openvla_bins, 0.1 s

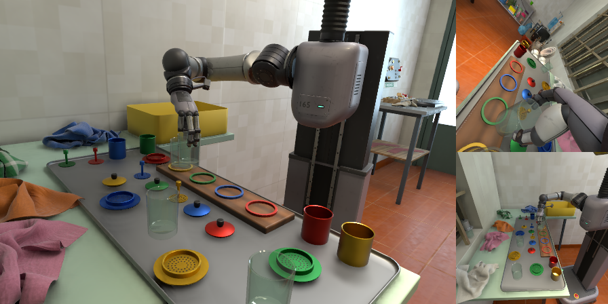R -96 -33 754, -6 95 30, 36 30 -88, 50, tips 12 8 105, 20 71 105, 5 70 105, -8 36 47. Base. Camera 327, 6 -95 -30

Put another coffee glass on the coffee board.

133 132 129 127 128 127 113 128 128 128 128 128 128 128 128 128 128 128 128 128 128 128
